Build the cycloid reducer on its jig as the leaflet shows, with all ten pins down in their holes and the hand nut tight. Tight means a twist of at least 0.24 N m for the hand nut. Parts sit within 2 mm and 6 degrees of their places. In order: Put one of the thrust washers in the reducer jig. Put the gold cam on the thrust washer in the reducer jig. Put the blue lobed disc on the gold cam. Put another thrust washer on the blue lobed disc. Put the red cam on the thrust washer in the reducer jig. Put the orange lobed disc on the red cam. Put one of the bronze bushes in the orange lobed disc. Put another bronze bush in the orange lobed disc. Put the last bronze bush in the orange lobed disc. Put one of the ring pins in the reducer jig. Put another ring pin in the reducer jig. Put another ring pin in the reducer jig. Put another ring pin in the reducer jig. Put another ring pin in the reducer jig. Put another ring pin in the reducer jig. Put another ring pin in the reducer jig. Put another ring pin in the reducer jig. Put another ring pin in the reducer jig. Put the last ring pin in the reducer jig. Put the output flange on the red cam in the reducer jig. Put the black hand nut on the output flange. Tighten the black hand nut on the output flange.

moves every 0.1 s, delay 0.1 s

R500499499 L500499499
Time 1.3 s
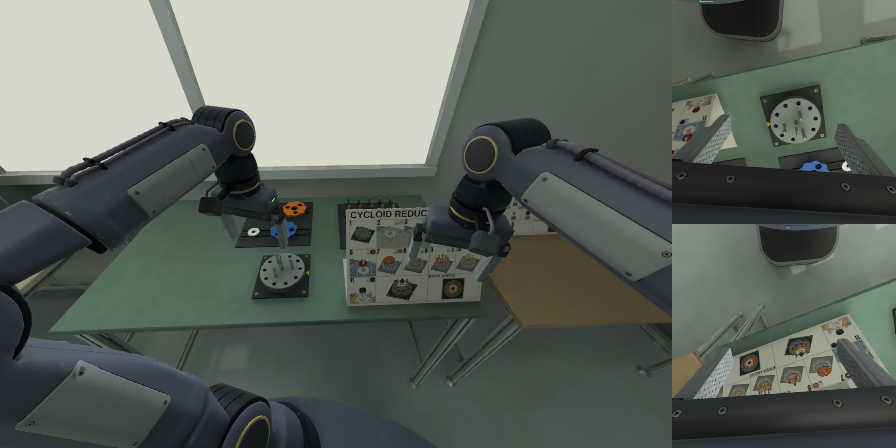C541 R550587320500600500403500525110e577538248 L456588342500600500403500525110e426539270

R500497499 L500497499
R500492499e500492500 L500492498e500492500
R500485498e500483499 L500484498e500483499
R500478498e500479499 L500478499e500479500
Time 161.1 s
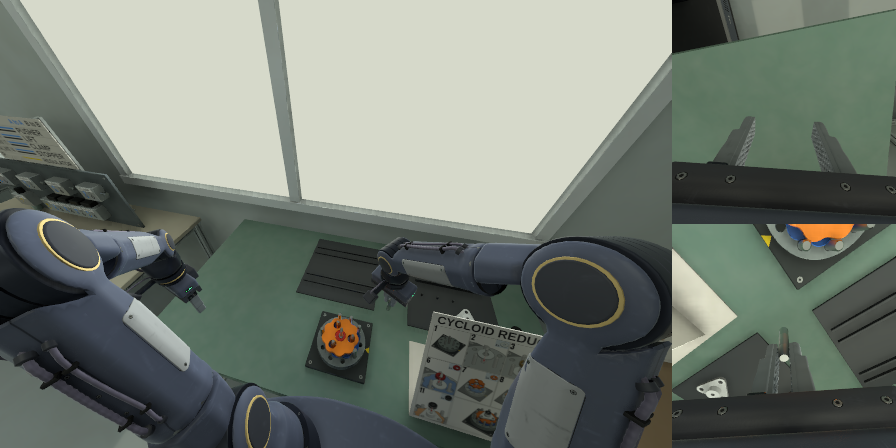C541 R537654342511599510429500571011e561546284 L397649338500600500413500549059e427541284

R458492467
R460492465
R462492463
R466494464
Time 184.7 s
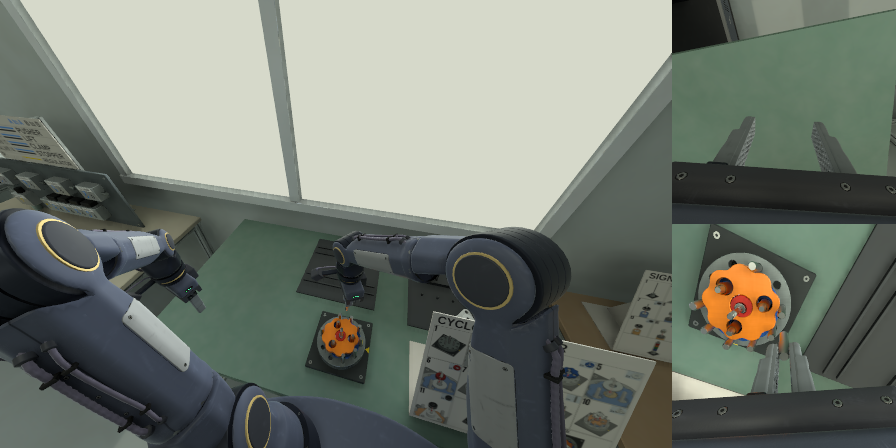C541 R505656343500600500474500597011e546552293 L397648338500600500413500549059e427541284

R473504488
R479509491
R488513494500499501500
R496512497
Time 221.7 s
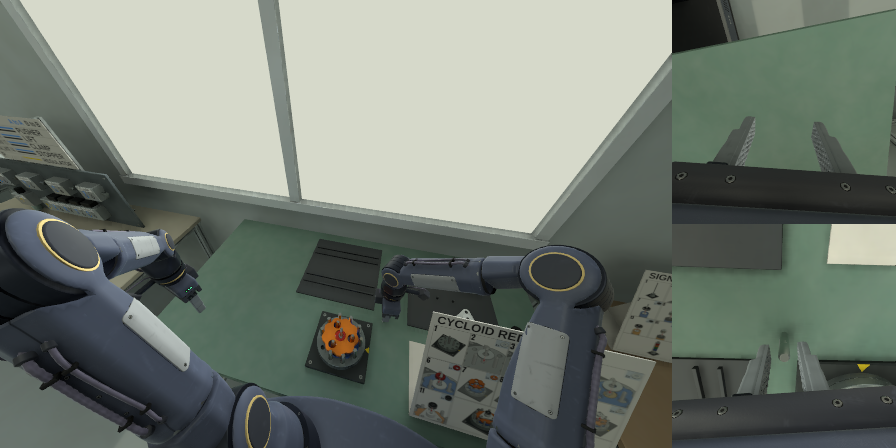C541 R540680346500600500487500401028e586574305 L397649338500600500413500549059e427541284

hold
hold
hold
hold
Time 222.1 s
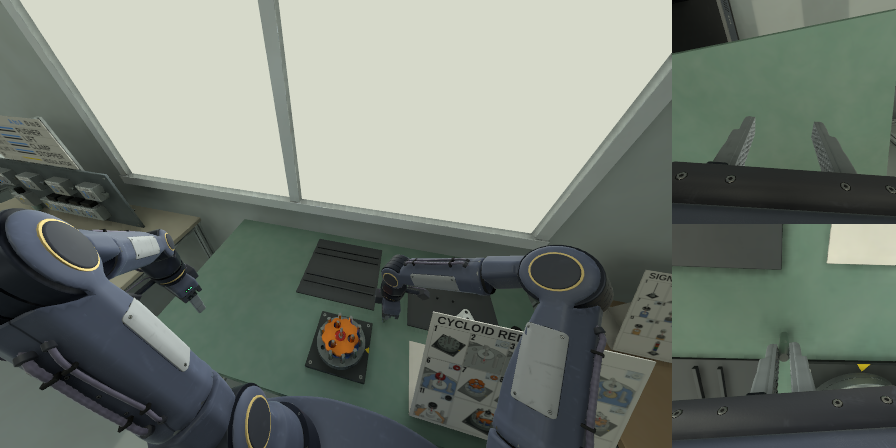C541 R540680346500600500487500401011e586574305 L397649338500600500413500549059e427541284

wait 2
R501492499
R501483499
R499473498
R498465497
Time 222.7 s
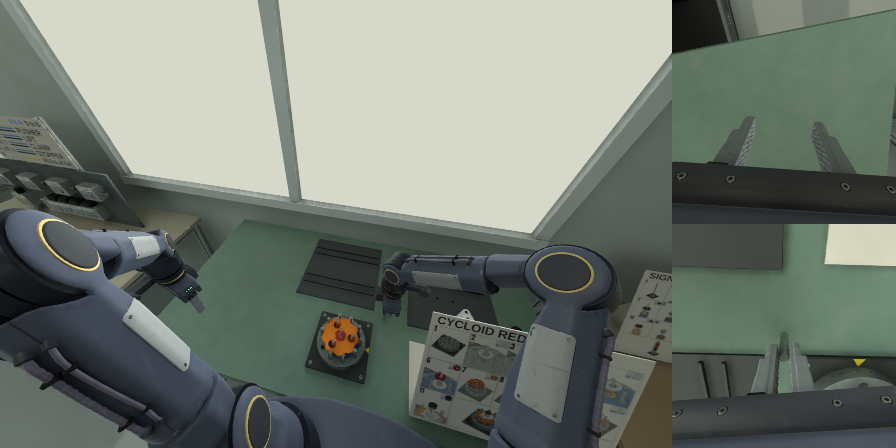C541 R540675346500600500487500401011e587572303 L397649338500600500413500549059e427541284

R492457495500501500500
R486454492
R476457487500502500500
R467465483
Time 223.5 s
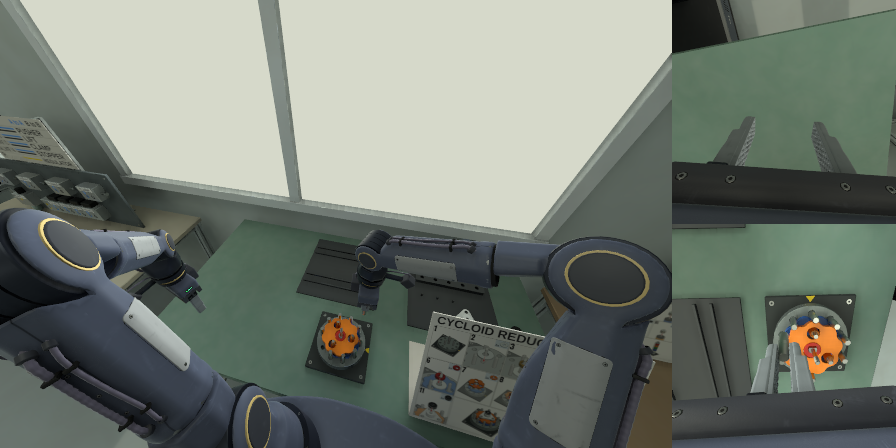C541 R517648336499600501481501402011e578558295 L397649338500600500413500549059e427541284

R454500477500503501500
R457502478500503501500
R463508481
R468514483500502501500
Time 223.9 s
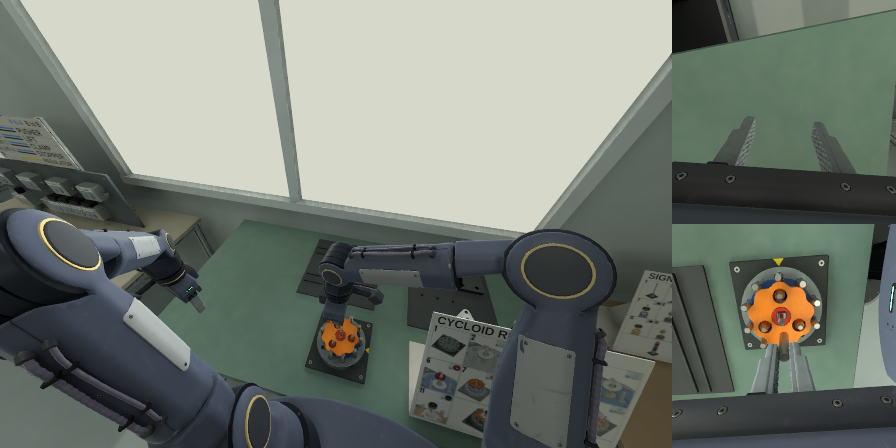C541 R498649326499600501477500403011e565557298 L397649338500600500413500549059e427541284

R479522489
R488527493
R495524496
R499516497
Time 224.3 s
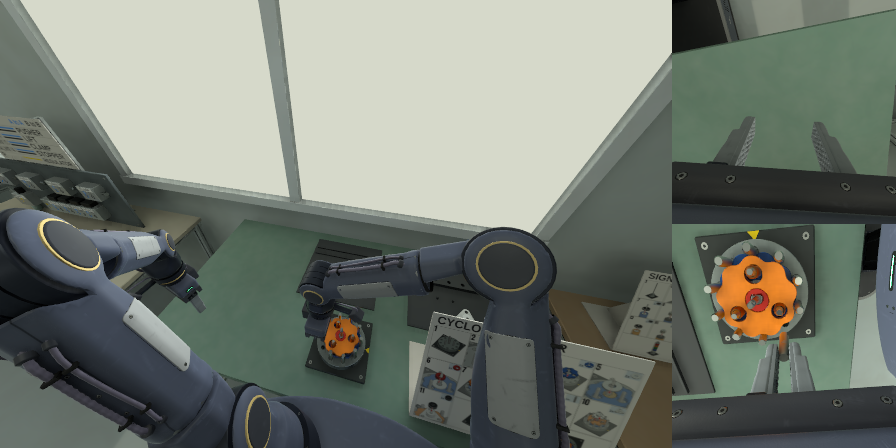C541 R489659322499600500475500403011e555560302 L398649338500600500413500549059e427541284

R501507498
hold
hold
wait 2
R500504499500501500500
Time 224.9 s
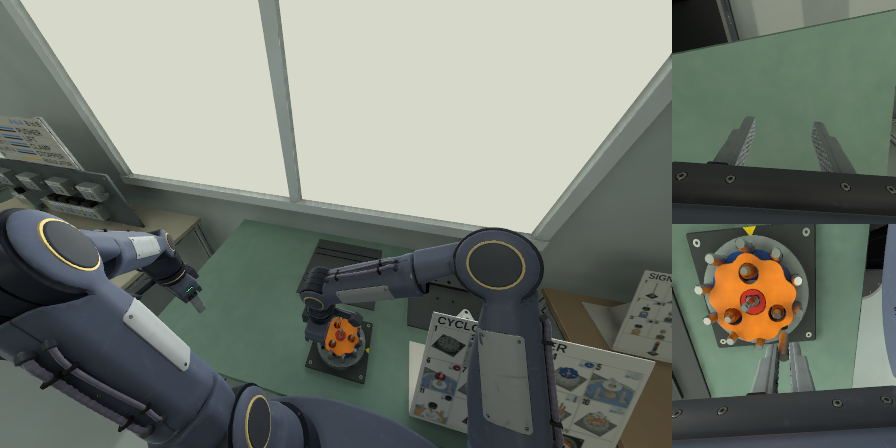C541 R489662322499600500475500403011e554561304 L398649338500600500413500549059e427541284

R499510500e497508506
R500513500
R501513499
R501514498
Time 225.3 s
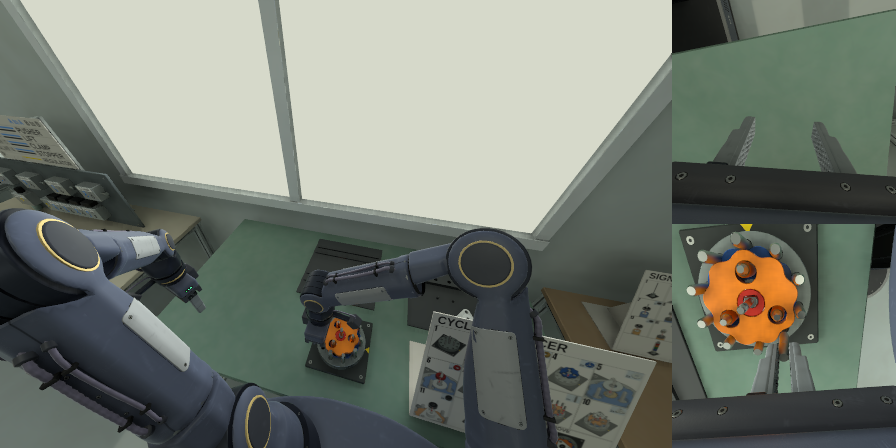C541 R489666322499600500475500403011e553564305 L397649338500600500413500549059e427541284

R500514498
R501513499
R501512499
R501510499
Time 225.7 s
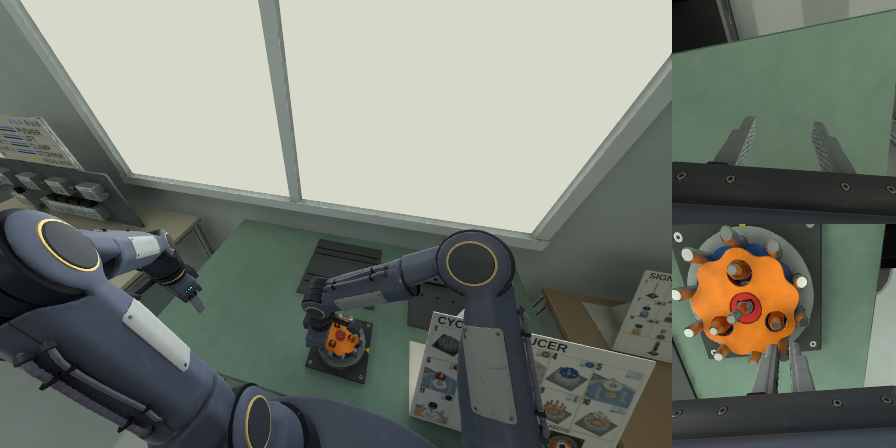C541 R489673322499600500475500403011e551566307 L398648338500600500413500549059e427541284

R500507499
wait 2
R501501499500500500510
R501501499500500500509
hold
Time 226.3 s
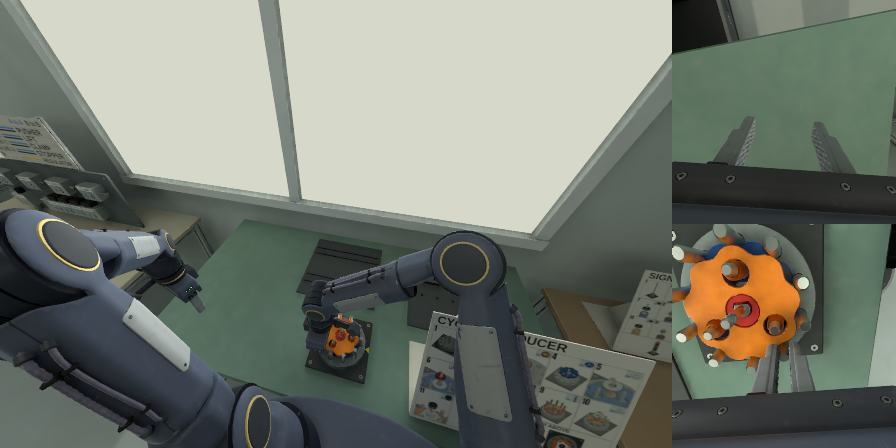C541 R489675322499600500475500403011e549567309 L397649338500600500413500549059e427541284

hold
hold
hold
R500498499
R500492499
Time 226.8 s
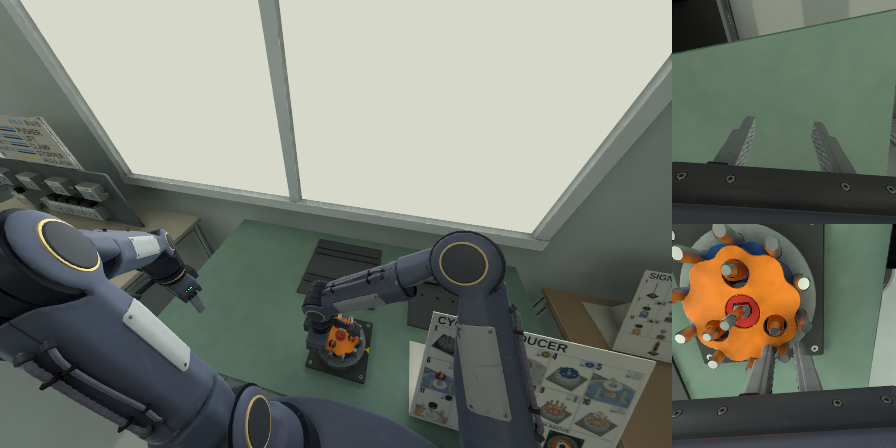C541 R489675322499600500475500403020e549568309 L398648338500600500413500549059e427541284

R501484499
R503474500
R506467502500501500500
R516465508500503500500
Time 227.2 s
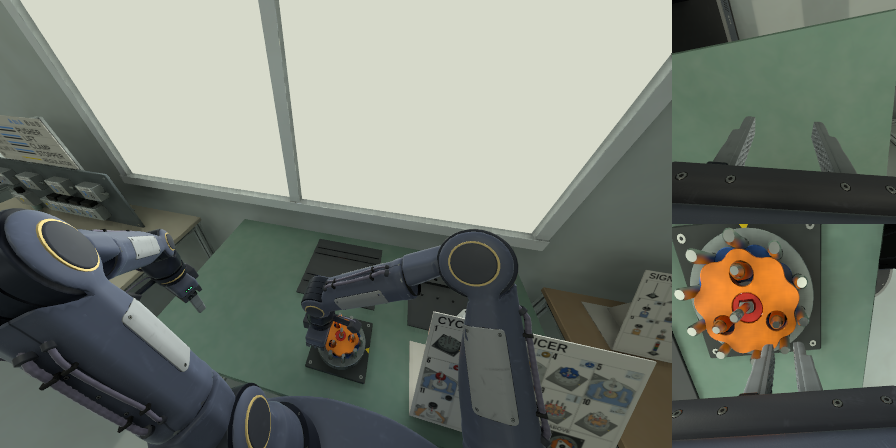C541 R489669322499600500475500403020e552565306 L398649338500600500413500549059e427541284

R526469513500505500528
R534482517500506500500
R539495520500507500500e529500496
R542504522500508500500
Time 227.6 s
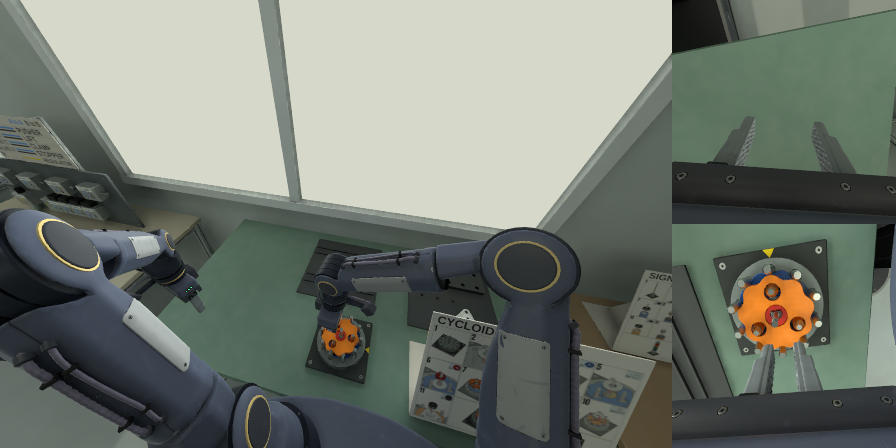C541 R499657328499600501468500405020e562559301 L398648338500600500413500549059e427541284

R544508524500509500500
R545509524500509499500
R546509523500509499500
R547510522500509500500
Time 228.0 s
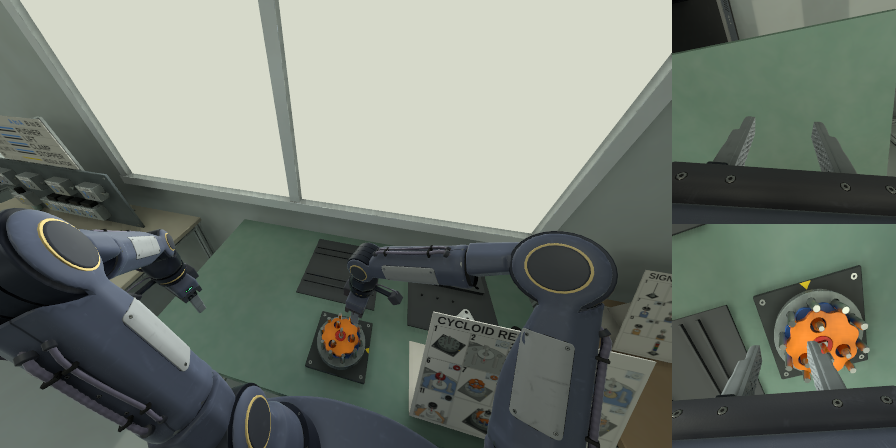C541 R520660340499600500455500411048e576561300 L397649338500600500413500549059e427541284

R548510520500509500500
R548510516501509500500
R549510513501509500500
R550510510500509499500
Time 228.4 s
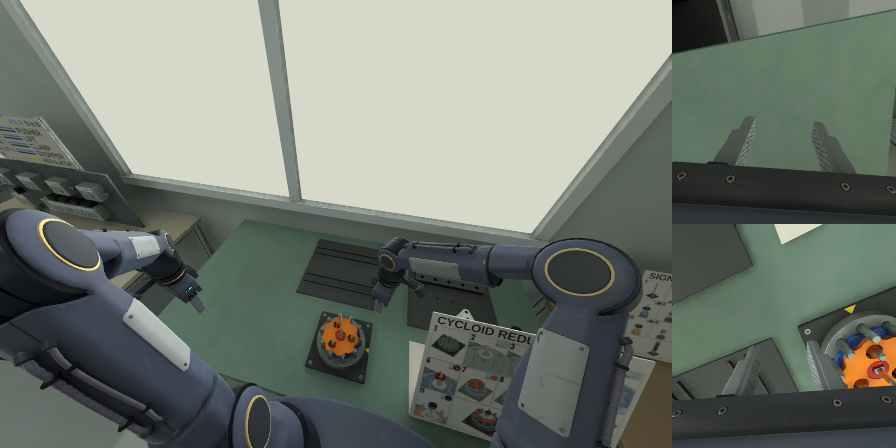C541 R538664348499600500445500417048e583563298 L397649338500600500413500549059e427541284

R550510508500509499500e523508493
R551510504500509500500
R552511501500509500500
R551510498500509500500
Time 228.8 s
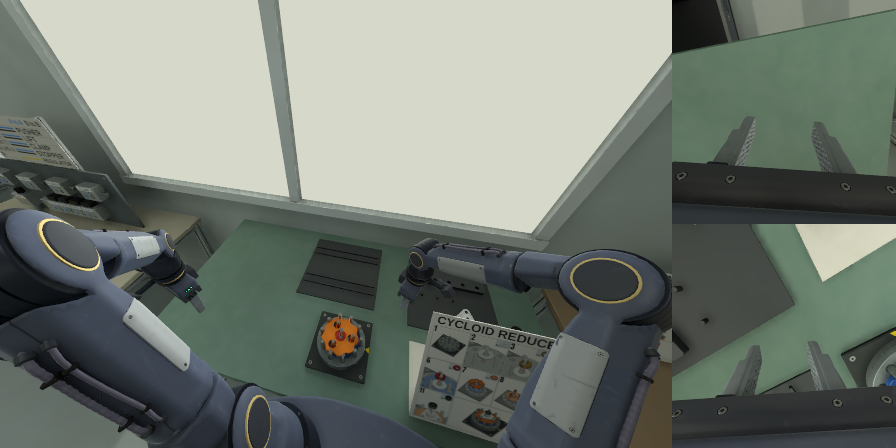C541 R560669351499600500434500425048e593566295 L397649338500600500413500549059e427541284

R551510495500509500500
R551509493500509499500
R551509491500509499500
R549510490500508500500
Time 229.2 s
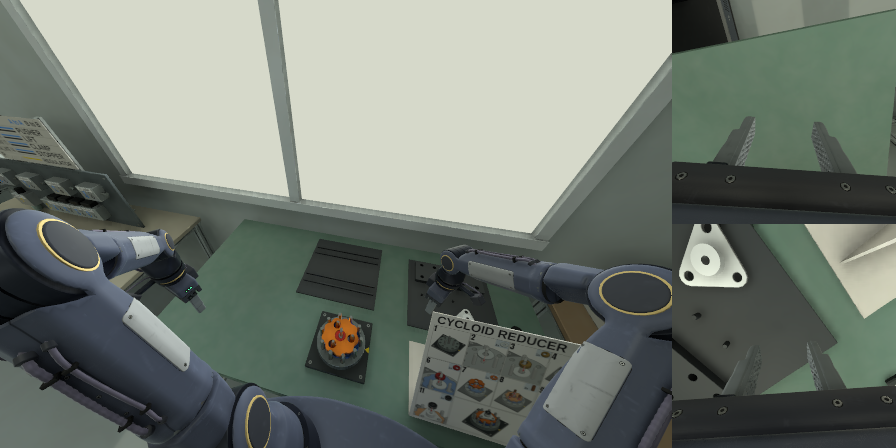C541 R582674350500600500424500435048e601568290 L397648338500600500413500549059e427541284

R548510490501508500500
R542508492501507500500
R535506493500506500500
R524504495500505500500
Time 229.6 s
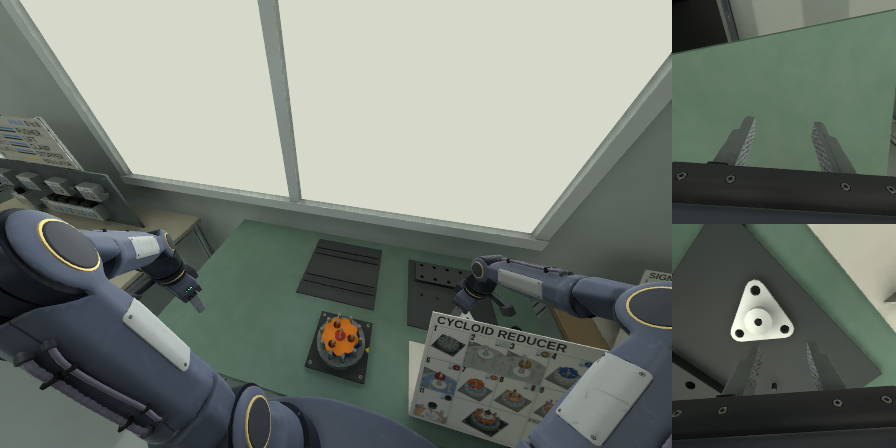C541 R604678346499600500417500445048e609571284 L397648338500600500413500549059e426541284

R515503496500503499500
R508501497e505504498
Re504503499
hold
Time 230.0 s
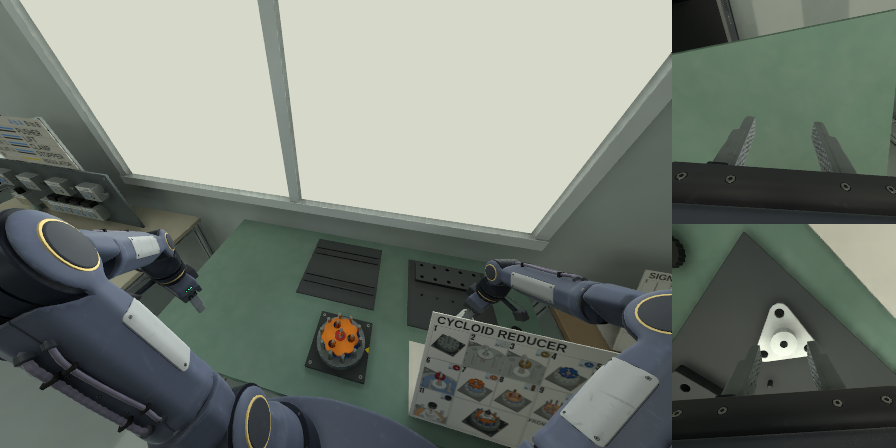C541 R610679345500600500414500448048e611573283 L397648338500600500413500549059e427541284

R500500500500500500500
hold
R500499499
hold
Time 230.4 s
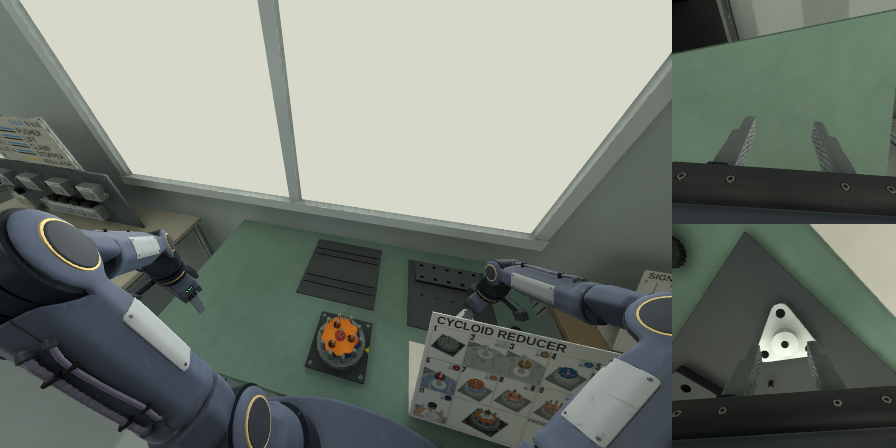C541 R610680345500600500414500448048e611573283 L397649338500600500413500549059e426541284

hold
R499499499
hold
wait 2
R499504500
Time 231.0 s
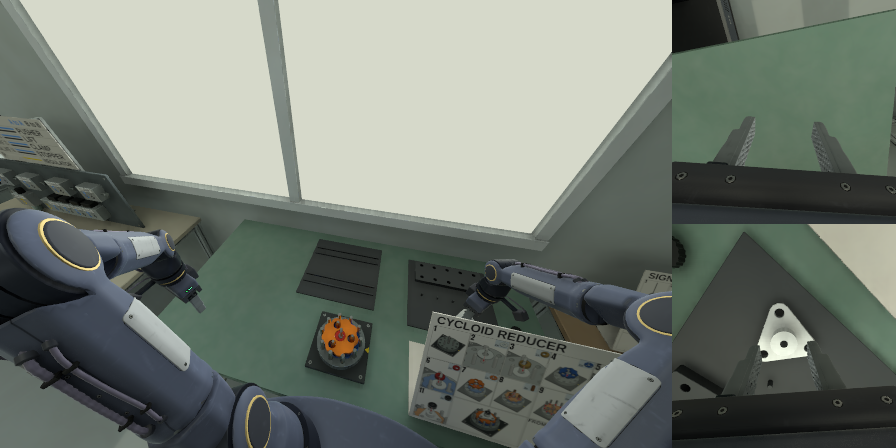C541 R610680345500600500414500448048e611573283 L397649338500600500413500549059e426541284

R499508500
R500511499
R500511499
R500510499
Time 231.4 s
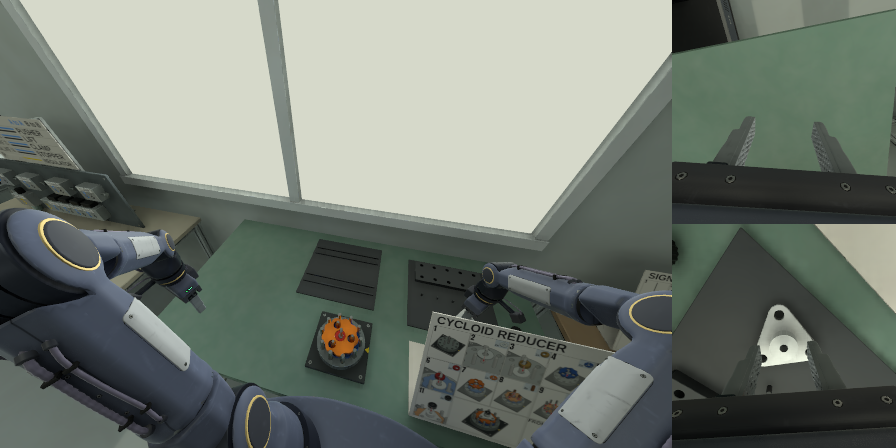C541 R609683345500600500415500448048e611575284 L397649338500600500413500549059e426541284

R500508499
R500504499
hold
hold
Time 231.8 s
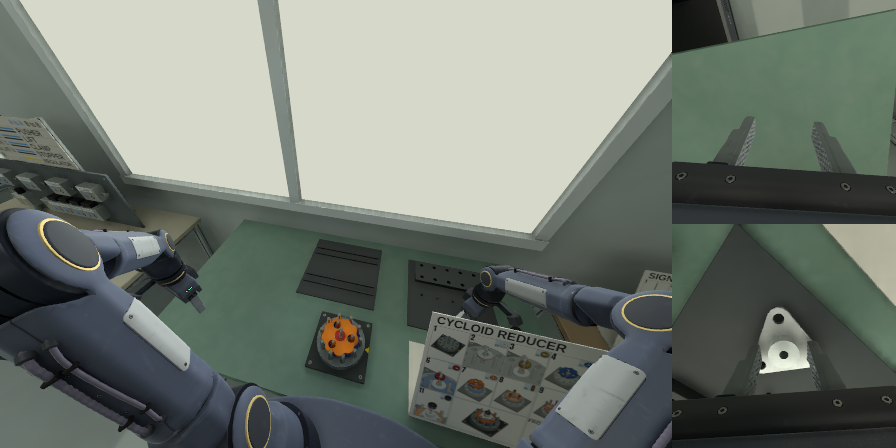C541 R609686345500600500414500448048e612577286 L397649338500600500413500549059e426541284

R500499499500500500460
R500499499500500500460
R500499499500500500460
hold
R499500499500500500466
hold
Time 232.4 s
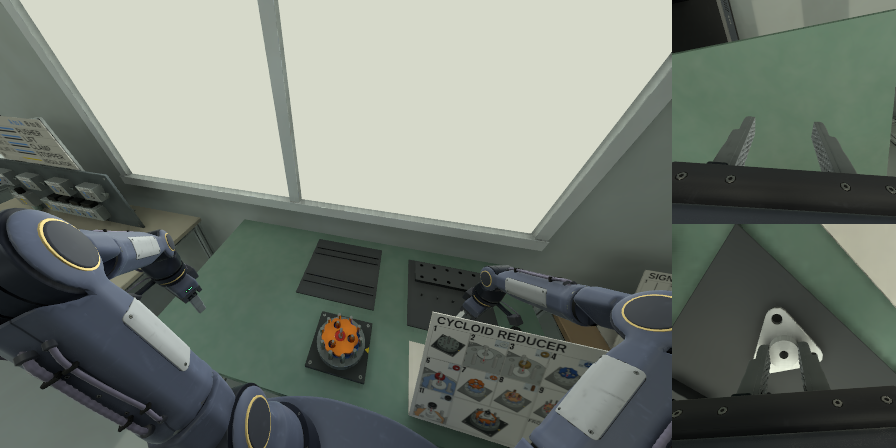C541 R609686345500600500414500448029e612577286 L397649338500600500413500549059e426541284

hold
R500500499
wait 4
R499493500
R497485500
R491481501500498500500
R483481503500497500500
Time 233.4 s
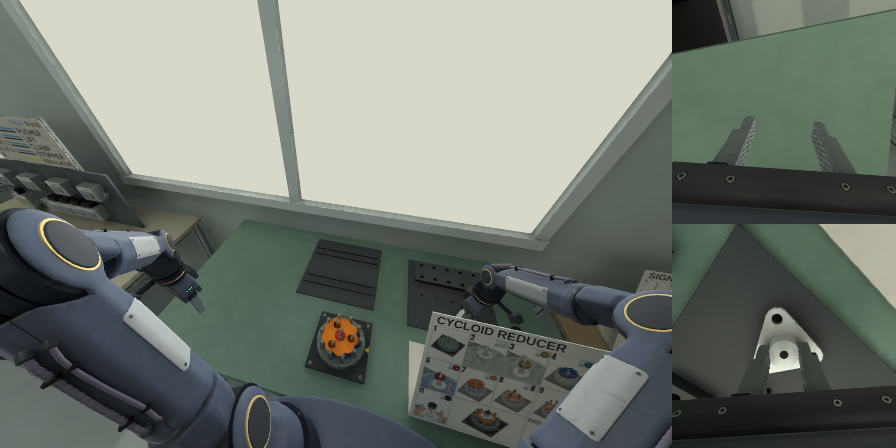C541 R609684345500600500414500448029e611575285 L397649338500600500413500549059e426541284

R473485506500496500500
R466488507500494500500
R458489508500493500500
R454487510500492500500
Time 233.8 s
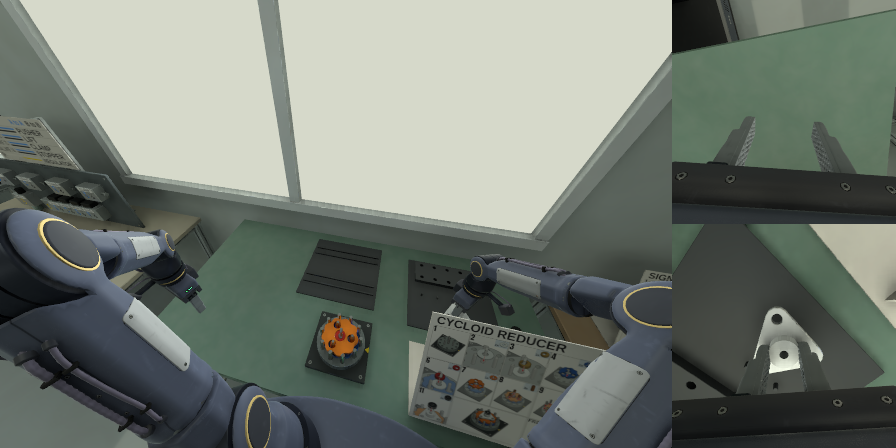C541 R598677348500600500418500443029e606571286 L397649338500600500413500549059e426541284

R451487510500492501500
R450487508500492501500
R449486506501491500500e482497512
R451486503501491500500
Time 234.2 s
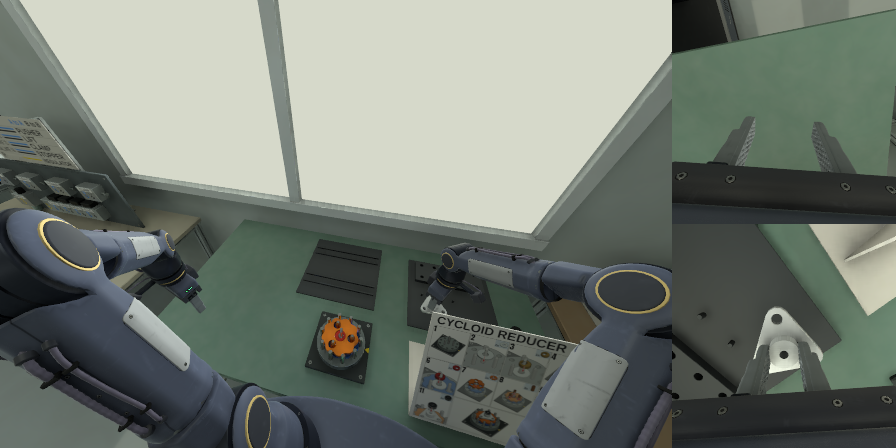C541 R577672352499600500425499433029e598568292 L397649338500600500413500549059e427541284

R450486498500492500500
R450486495500492500500
R449486491500491501500
R451486486500491501500
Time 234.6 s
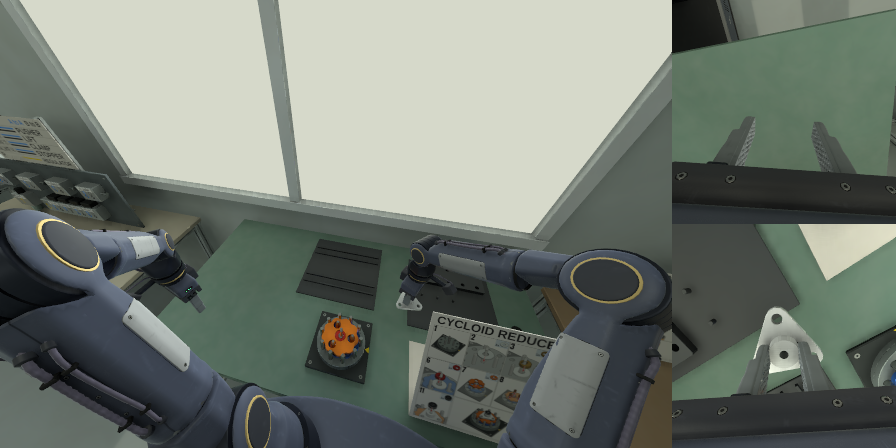C541 R555666352500600500435500424029e590565296 L397648338500600500413500549059e427541284

R452486482500491500500
R453486479500491500500
R454486477500492500500
R456487475500492500500e483493502
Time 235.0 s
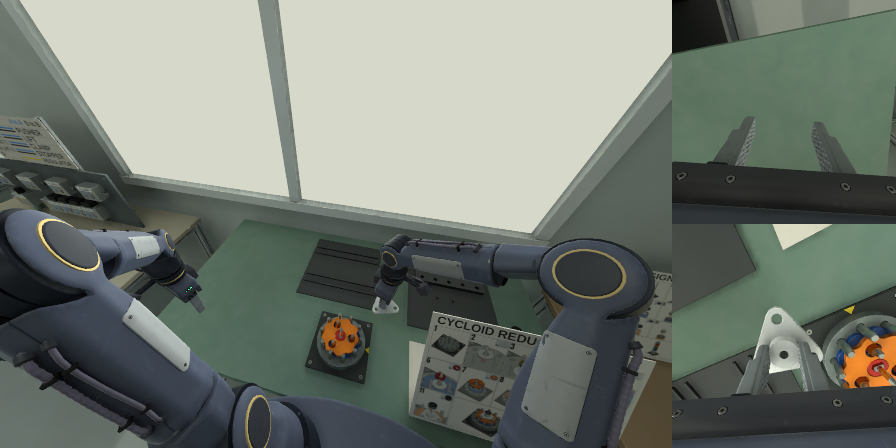C541 R534660346500600500446500416029e581561297 L397649338500600500413500549059e427541284

R457487474500492501500
R459488474500492501500
R463488477500493500500
R468491480500494500500
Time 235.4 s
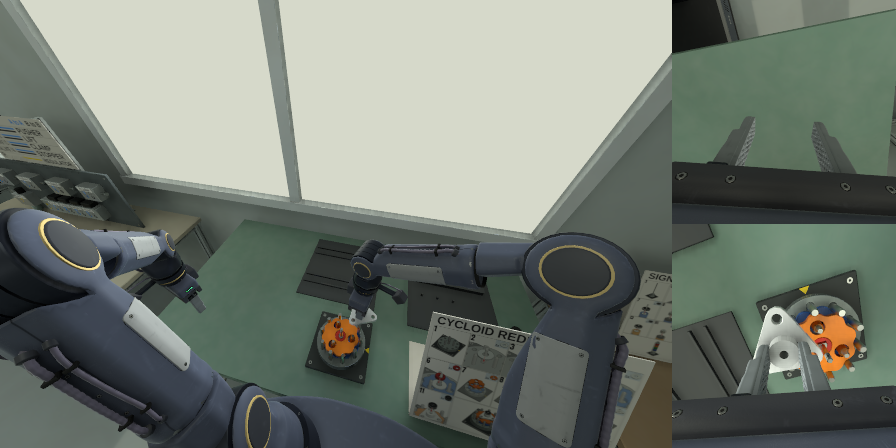C541 R515655335500600500456500410029e573558297 L397649338500600500413500549059e427541284

R475498484500495500500
R482506488500496501500
R490510493
R496511497500499500500
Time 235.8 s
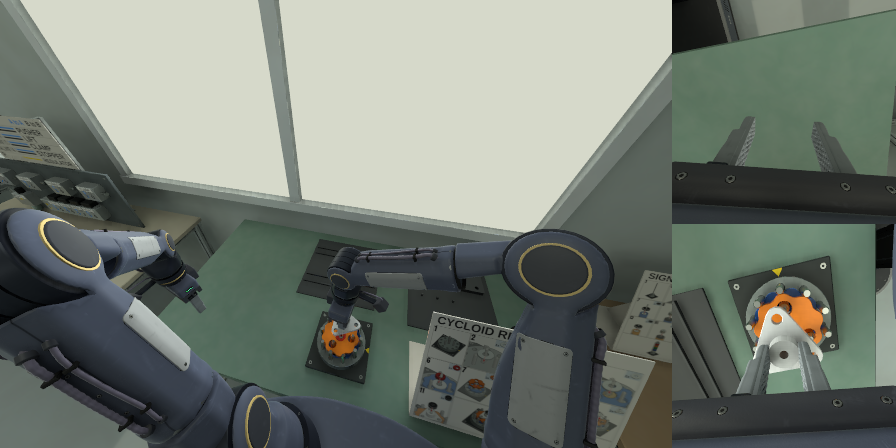C541 R503655328499600500463500407029e565558299 L397649338500600500413500549059e427541284

R499507498
hold
hold
hold
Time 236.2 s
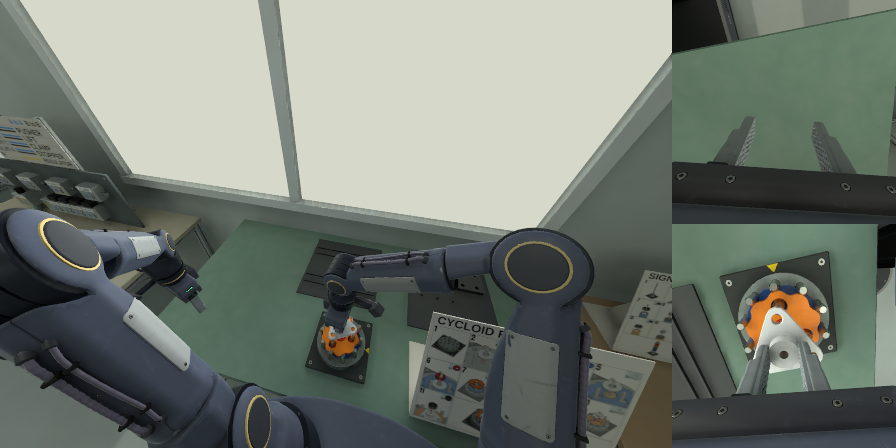C541 R503658328500600500464500407029e564559300 L397649338500600500413500549059e427541284

hold
hold
R502499499
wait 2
R501500499
hold
